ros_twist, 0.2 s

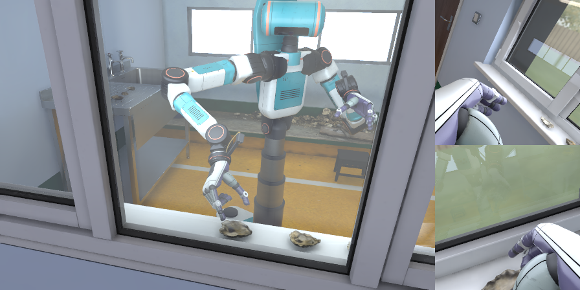R 517 -598 1000, 72 21 -67, 23 -97 -6, 47, tips 15 2 122, 15 92 121, 6 36 86, -8 31 77, -18 32 69. L 434 -41 1129, 28 -87 -40, -95 -31 -1, 93, tips 15 10 122, 21 -103 119, 4 -105 123, -13 -106 119, -28 -101 98. Camera 1101 -1013 1503, -78 48 -41, 52 85 1

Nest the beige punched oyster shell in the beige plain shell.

right_twist: {linear: {x: -0.034, y: 0.033, z: 0.031}, angular: {x: 0.00, y: 0.00, z: 0.00}}
right_gripper: {position: 0.046}
right_thumb: {thumb_x: 0.000, thumb_y: 0.000, thumb_z: 0.000}
right_index: {index_x: 0.000, index_y: 0.000, index_z: 0.000}
right_middle: {middle_x: 0.000, middle_y: 0.000, middle_z: 0.000}
right_ring: {ring_x: 0.000, ring_y: 0.000, ring_z: 0.000}
right_little: {little_x: 0.000, little_y: 0.000, little_z: 0.000}
left_twist: {linear: {x: 0.000, y: 0.000, z: 0.000}, angular: {x: 0.00, y: 0.00, z: 0.00}}
left_gripper: {position: 0.093}
left_thumb: {thumb_x: 0.000, thumb_y: 0.000, thumb_z: 0.000}
left_index: {index_x: 0.000, index_y: 0.000, index_z: 0.000}
left_middle: {middle_x: 0.000, middle_y: 0.000, middle_z: 0.000}
left_ring: {ring_x: 0.000, ring_y: 0.000, ring_z: 0.000}
left_little: {little_x: 0.000, little_y: 0.000, little_z: 0.000}
